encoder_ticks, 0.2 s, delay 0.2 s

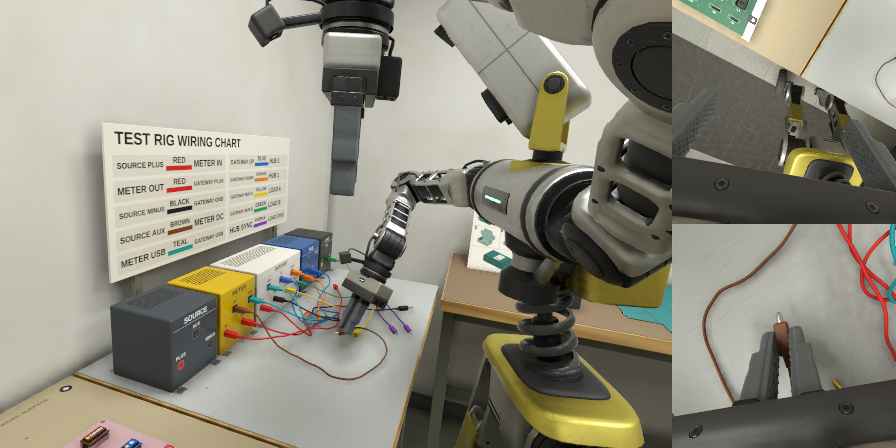R joints 77 65 -115 138 31 -51 57, 334 -160 61, 40 30 -86, 59 -81 0, 11. L joints 139 54 -101 106 -54 110 -125, 344 242 423, 0 0 -100, 0 -100 0, 110. Torso joints 481. Base. Camera 329 635 453, 5 -98 -20, -100 -7 6
2927,2787,742,3623,2406,1463,2695,11,3624,2666,902,3256,1431,3294,630,110,481,0,0,2048

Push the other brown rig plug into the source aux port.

2985,2655,842,3616,2524,1300,2838,0,3624,2667,902,3255,1431,3294,629,110,481,0,0,2048
